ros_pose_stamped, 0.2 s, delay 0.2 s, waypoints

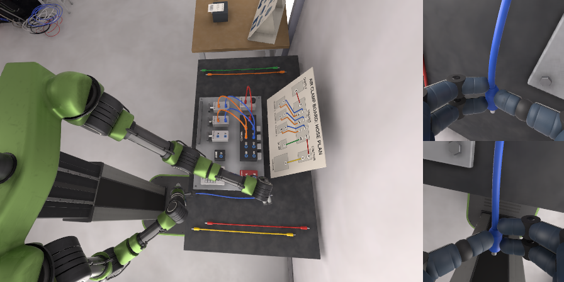R 231 25 848, -10 10 -99, 27 -96 -13, 4, tips 0 -9 128, 12 12 131, -12 13 132. L 680 32 860, 26 -32 -91, -13 92 -36, 4, tips 0 9 127, 12 -12 131, -12 -12 132. Base. Camera 530 -73 2014, -12 33 -94, 99 5 -11
right_pose: {position: {x: 0.2306, y: 0.0247, z: 0.8485}, orientation: {x: -0.988, y: -0.137, z: 0.042, w: 0.059}}
right_gripper: {position: 0.0040}
right_thumb: {thumb_x: 0.0000, thumb_y: -0.0086, thumb_z: 0.1279}
right_index: {index_x: 0.0115, index_y: 0.0122, index_z: 0.1309}
right_middle: {middle_x: -0.0115, middle_y: 0.0128, middle_z: 0.1320}
left_pose: {position: {x: 0.6800, y: 0.0323, z: 0.8600}, orientation: {x: -0.089, y: 0.974, z: -0.173, w: 0.117}}
left_gripper: {position: 0.0044}
left_thumb: {thumb_x: 0.0000, thumb_y: 0.0092, thumb_z: 0.1275}
left_index: {index_x: 0.0115, index_y: -0.0123, index_z: 0.1309}
left_middle: {middle_x: -0.0115, middle_y: -0.0123, middle_z: 0.1319}
base: {forward: 0.0000, left: 0.0000, turn_left: 0.000}

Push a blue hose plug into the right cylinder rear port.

right_pose: {position: {x: 0.2815, y: 0.0072, z: 0.8785}, orientation: {x: -0.949, y: -0.187, z: -0.209, w: 0.146}}
right_gripper: {position: 0.0000}
right_thumb: {thumb_x: 0.0000, thumb_y: -0.0005, thumb_z: 0.1235}
right_index: {index_x: 0.0115, index_y: 0.0042, index_z: 0.1266}
right_middle: {middle_x: -0.0115, middle_y: 0.0037, middle_z: 0.1269}
left_pose: {position: {x: 0.6900, y: 0.0328, z: 0.9500}, orientation: {x: -0.273, y: 0.846, z: -0.452, w: 0.073}}
left_gripper: {position: 0.0000}
left_thumb: {thumb_x: 0.0000, thumb_y: -0.0010, thumb_z: 0.1213}
left_index: {index_x: 0.0115, index_y: -0.0028, index_z: 0.1255}
left_middle: {middle_x: -0.0115, middle_y: -0.0008, middle_z: 0.1248}
base: {forward: 0.0000, left: 0.0003, turn_left: 0.000}
